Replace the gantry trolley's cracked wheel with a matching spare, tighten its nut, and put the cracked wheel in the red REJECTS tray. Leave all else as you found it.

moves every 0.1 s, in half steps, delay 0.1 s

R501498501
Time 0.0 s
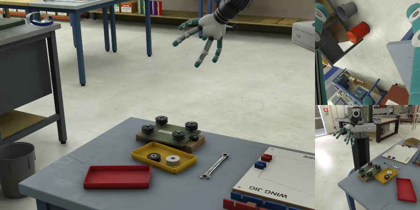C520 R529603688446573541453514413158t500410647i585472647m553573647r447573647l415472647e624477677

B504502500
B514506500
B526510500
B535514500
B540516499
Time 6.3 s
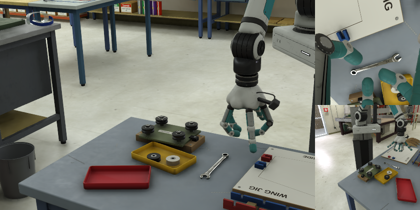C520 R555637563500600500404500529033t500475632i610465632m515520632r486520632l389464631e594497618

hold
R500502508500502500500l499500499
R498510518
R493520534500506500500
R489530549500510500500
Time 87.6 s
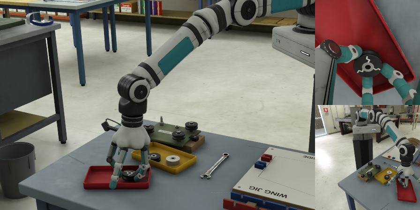C520 R473664563490599494600510497038t500473647i612464629m516522648r484521648l388463629e556558618

Rt500495498
Rt500495498m502503499r498503499
Rt500493500m502503499r498503499
Rt500496502m503504500r497504500
Rt500499502m502503500r498503500
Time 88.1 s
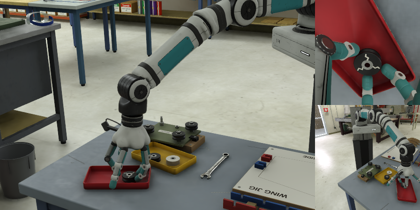C520 R473664563490599494600510497047t500466645i612464629m518525647r482525647l388463629e556558618

hold
hold
hold
R503486503
R503472503
R503452506
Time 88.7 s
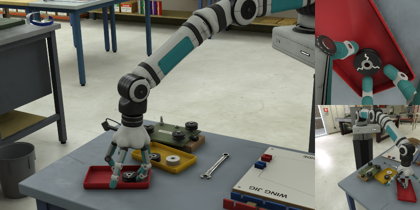C520 R473663563490599494600510497053t500465647i612464629m520528647r480527647l388463629e556557618

R507440510500504500500
R509446516497526497500
R514466520496552496500
R516480523495570494500
R516488523493578493500
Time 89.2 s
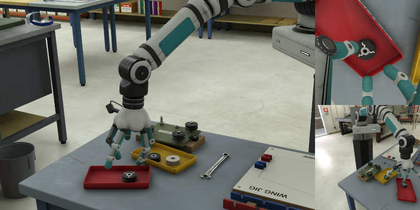C520 R475651566490599494597508477053t500465647i612464629m520528647r480527647l388463629e557543620

R514492523496580493500
R512496522496580493500
R514498520495582494500
R514498520495582494500
R512498519495580494500
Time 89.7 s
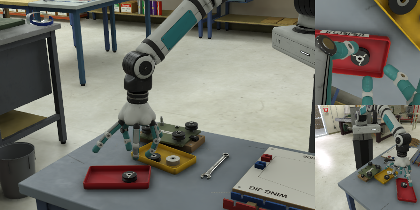C520 R478650571492600495553500415053t500465647i612464629m520528647r480527647l388463629e558536622

R511498517496580496500
R511498517497582494500
R514498517496582493500
R512500519496580496500
R511498517497580497500
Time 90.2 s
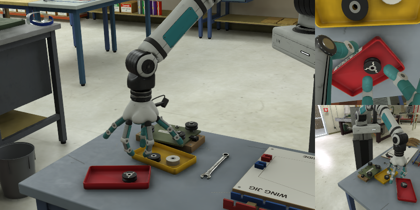C520 R481650576495600497478495403053t500465647i612464629m520528647r480527647l388463629e559533623

R511498517496582496500
R511500517496582496500
R511500517499582496500
R511498517499582496500
R511498517497580497500
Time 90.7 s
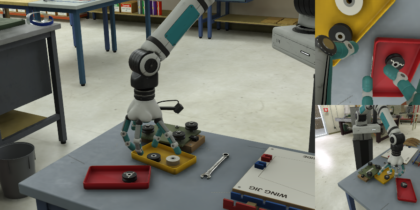C520 R484650580496600498415495447053t500465647i612464629m520528647r480527647l388463629e559529625

R512498519497580497500
R514500520499582496500
R512498519499582496500
R512498519500582497500
R514498520500580497500
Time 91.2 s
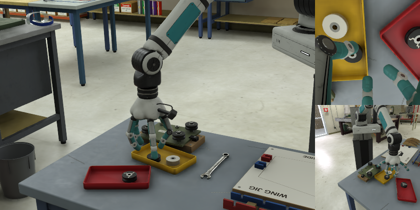C520 R487651584498600499403498523053t500465647i612464629m520528647r480527647l388463629e559526626

R515500522500580497500
R515500522500580497500
R515500522500570500500
R512498522500556500500
R508498514501532499500
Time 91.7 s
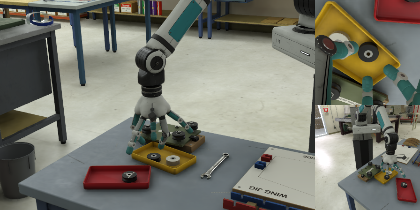C520 R491651590499600500445500583053t500465647i612464629m520528647r480527647l388463629e560523628

hold
hold
hold
R501504504
R498514504
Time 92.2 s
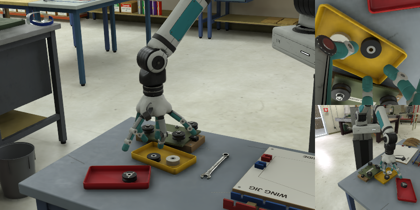C520 R492651591500600501457499590053t500465647i612464629m520528647r480527647l388463629e560522629

R494530505
R494540505
R497540506
R501536504
R501526501499500501500
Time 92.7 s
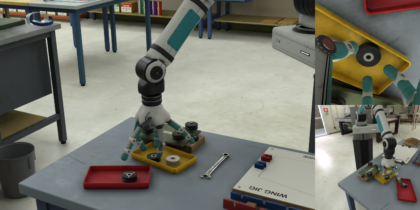C520 R490660592500600501457499590053t500465647i612464629m520528647r480527647l388463629e557529628

R501516501
R501508501
hold
hold
hold
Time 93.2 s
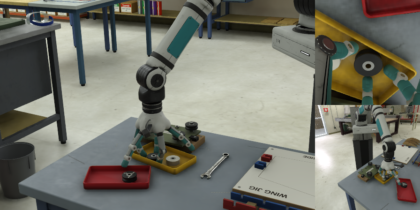C520 R490665592500600500457500590053t500465647i612464629m520528647r480527647l388463629e556532628

Rt500508500m498497501r502497501
hold
Rm497496500r503496500
Rm496495499r504495499
Rm496495499r504495499
Rt500501500m496495499
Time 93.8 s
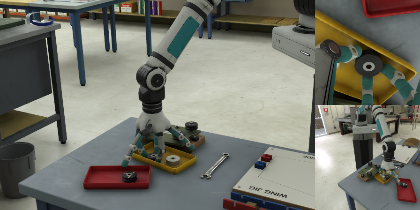C520 R490664592500600500457500590041t500473647i612464629m517524648r483523647l388463629e556532628

Rt500502499m496495498r504495498
Rt500504499m495494498r505494498
Rt500506497m495493497r506494497
Rt500507497m494493497
Rt500509496r506495497
hold
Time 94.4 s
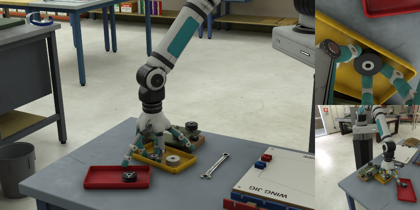C520 R490664592500600500457500590038t500472647i612464629m517522648r485520647l388463629e556532628

R503496503
R503486503
R500472503
R500450503
R501430504500498500500
R502416517500484500500
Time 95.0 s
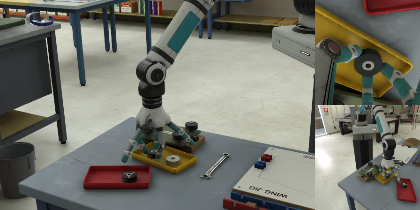C520 R490659592500600500457500590038t500472647i612464629m517522648r485521647l388463629e558528628

R505416534500466500500
R507444554499446499500
R509476568500430497500
R509494568501422499500
R507498562500420500500
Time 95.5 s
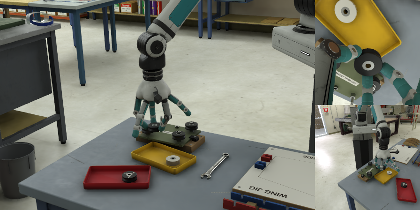C520 R492642603500600500425500566038t500472647i612464629m517522648r485521647l388463629e562513636

R507498560500422500500
R508498558500422500500
R508498558500420500500
R508498558501420501500
R508498558501422501500
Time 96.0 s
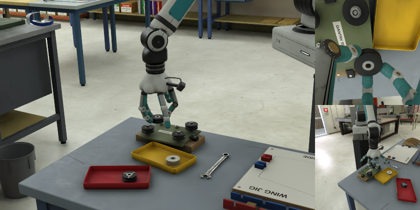C520 R494642619500600499400500496038t500472647i612464629m517522648r485521647l388463629e563508644

R508496561500422500500
R508498567500422500500
R508500570500424500500
R509506568501436499500
R508516561501452499500
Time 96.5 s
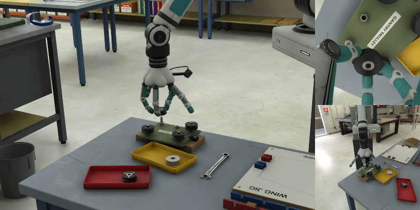C520 R496643637500600499430499429038t500472647i612464629m517522648r485521647l388463629e563505652

R506522536500474500500
R503522511
R501512501501498501500
hold
hold
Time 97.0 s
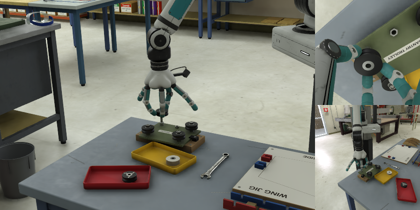C520 R497648645500600500448500414038t500472647i612464629m517522648r485521647l388463629e561507656

hold
hold
R500502500
R497504500
R499506501
R501506501
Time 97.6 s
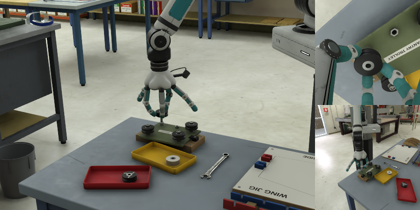C520 R496648645500600500448500414038t500472647i612464629m517522648r485521647l388463629e561507656

R501508501
R501508501
R501508501
R501506501
R501506501
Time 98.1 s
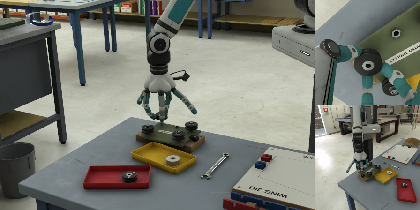C520 R496651645500600500448500414038t500472647i612464629m517522648r485521647l388463629e559509655

R501508501
R501508501
R501506501
R501506501
R501506501
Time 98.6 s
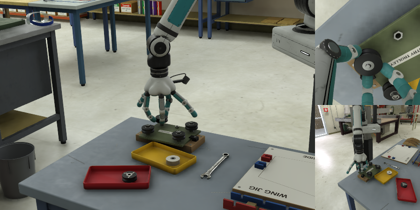C520 R496654645500600500448500414038t500472647i612464629m517522648r485521647l388463629e558511655

hold
R501500501
hold
hold
Rt500501500m498498499r501499499
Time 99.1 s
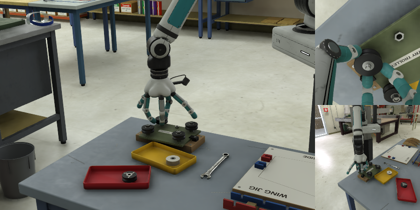C520 R496655645500600500448500414038t500472647i612464629m517522648r485521647l388463629e558511655

Rm499499500r500499500
Rt500500499m500500499r500500499
Rt500500499m500501499r500501499
Rm501501498r500501498
Rt500499501m501501498r500501498
Rt500490499i501499500m506509499r493510499l499500500
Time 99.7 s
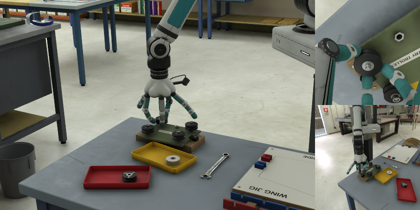C520 R496655645500600500448500414041t500471647i612464629m518523647r484522647l388463629e558511655

R501494501t500496497i499500502m502504498r496506499l501501502
R501488501t500505495i495501504m498498497r500500498l506502505
R501478501t500508496i494502505l506502505
R501470501t500492499i502499498m504506498r496506498l498499498
R501472501t500491497m504506496r496506496
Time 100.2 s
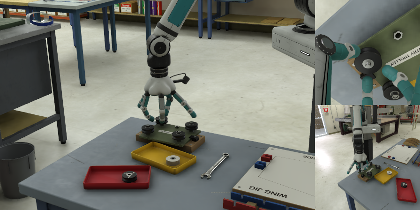C520 R496653644500600500448500414045t500471643i608465633m518525644r481525644l392465633e559510655

R503480503t500494497m503505496r497504496
Rt500500495m500500495r500500495
R501496501t500503498i499500500m499499500r501499500l500501500
Rt500508497i496502504m496495499r504495499l505502504
Rt500500499i501500499m500501500r500501500l499500499
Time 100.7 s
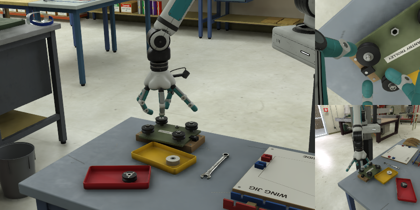C520 R496648645500600500448500414056t500464638i612463630m521529638r479529639l388463630e561507656

Rt500500501i499500501m499498498r501498498l500500501
R507498499t500497499i502499498m501501497r499501497l497499498
R514498495t500503495m498497494r502497494
R529500489t500507495m497495495r503495495
R540502484t500510497m495493497r505493497
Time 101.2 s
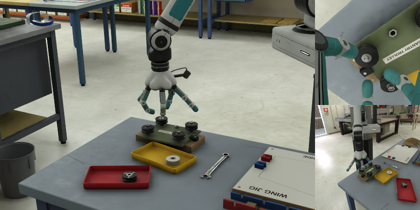C520 R497648644500600500448500415050t500467635i612463630m519527635r481527635l388464630e561507655

R544502480m494492499r506492499
R542500483t500505500m497496500r503496500
R531500487t500503500m497496500r503496500
R519500493m499499500r501499500
R510500499t500504498i498501501m498498498r502497498l501500501
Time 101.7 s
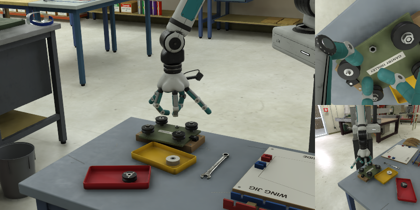C520 R508649639500600500448500414030t500477633i613463629m513518632r486519633l387464629e565503652

Rt500501500i501500500m499499500r501499500l500500499
R501498501t500500499r501499500
Rt500503498i498501502m498497498r502497498l502500501
R501500501t500499500i501500500m500500501r500500501l498499498
R503506500t500502499i499500501m499498499r501498499l497499497
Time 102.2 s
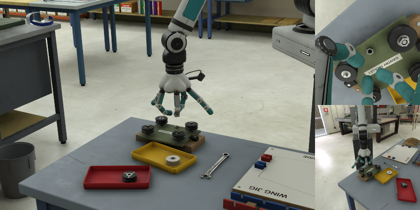C520 R509649638500600500448500414024t500480631i612464630m512516632r488516632l391465633e565503652

R504514499t500505497i495502504m497496497r503496497l499500500
R504530499t500499501i501500499m500500501r500500501l496499496
R503540497t500501501i500500501m499499500r501498500l498499498
R501540499t500497503i504499497m502502502r498502502l496499496
R501532501t500499502
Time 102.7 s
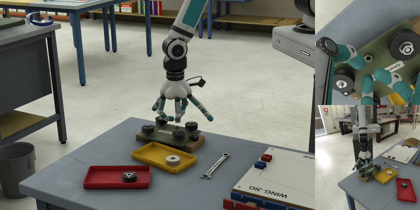C520 R509656638500600500448500415019t500482631i612464630m510514631r490514632l389464631e562507651

R501522501r499502501
R503514503
R501506501
hold
hold
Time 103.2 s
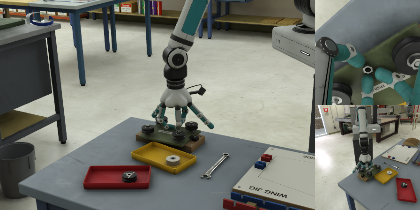C520 R509662638500600500448500415022t500481633i613464629m512515632r489515632l387464629e559511650

hold
R501498501500502500500t500504500m498498500r502497500
R501498501500506500500t500505500m497497500r503496500
Rt500505500m497497500
R503500503500500500500t500505500m497496500r503496500
R503498503500498500500t500505500m497496500r503496500
